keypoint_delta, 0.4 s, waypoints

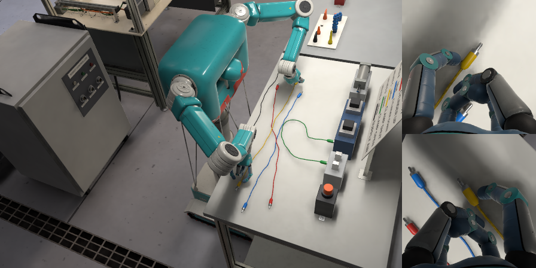R -59 1402 941, -25 84 -49, 40 55 74, 0, tips 0 15 98, 23 0 123, 0 -16 76, -23 0 123. L 271 1401 1519, 27 84 47, 41 -55 73, 0, tips 0 -15 98, 23 0 123, 0 15 76, -23 0 123. Base. Camera 1437, -12 75 65, 99 16 0

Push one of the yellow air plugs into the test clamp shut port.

R498523490496500501497500501t500509487i499500500m500498504r500500500 L507524512501501500501501500t500492487i500500500m500502504r500500500
